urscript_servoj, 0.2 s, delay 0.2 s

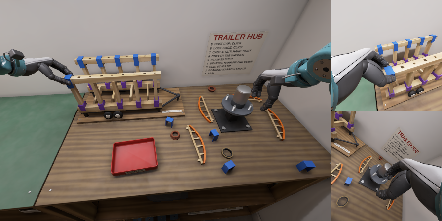R joints 53 47 -27 117 47 -99 38, 499 -283 241, 0 0 -100, 100 0 0, 50, tips 15 14 124, 21 79 126, 4 79 125. L joints 63 62 -45 70 95 -54 18, 603 413 229, 14 -58 -81, -98 -19 -3, 24, tips 18 -25 124, 21 -64 126, 4 -64 125. Torso joints 362. Base. Head 3 46. Camera 127 2 560, 70 4 -72, 5 -100 0
servoj([0.9241, 0.8171, -0.4799, 2.0428, 0.8172, -1.7360, 0.6708]) # right
rq_move(123) # right
set_thumb([0.015, 0.014, 0.124]) # right
set_index([0.021, 0.079, 0.126]) # right
set_middle([0.004, 0.079, 0.125]) # right
servoj([1.0987, 1.0769, -0.7830, 1.2267, 1.6572, -0.9419, 0.3131]) # left
rq_move(191) # left
set_thumb([0.018, -0.025, 0.124]) # left
set_index([0.021, -0.064, 0.126]) # left
set_middle([0.004, -0.064, 0.125]) # left
set_torso([0.362])
set_base([0.000, 0.000, 0.0000])
set_head([0.0514, 0.7996])

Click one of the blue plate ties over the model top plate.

servoj([0.9264, 0.8188, -0.4770, 2.0474, 0.8207, -1.7404, 0.6724]) # right
set_middle([0.005, 0.079, 0.125]) # right
servoj([1.0955, 1.0785, -0.7745, 1.2330, 1.6533, -0.9470, 0.3178]) # left
rq_move(231) # left
set_thumb([0.022, -0.076, 0.096]) # left
set_index([0.019, -0.028, 0.107]) # left
set_middle([0.005, -0.047, 0.117]) # left
set_torso([0.361])
set_base([0.000, 0.000, 0.0001])
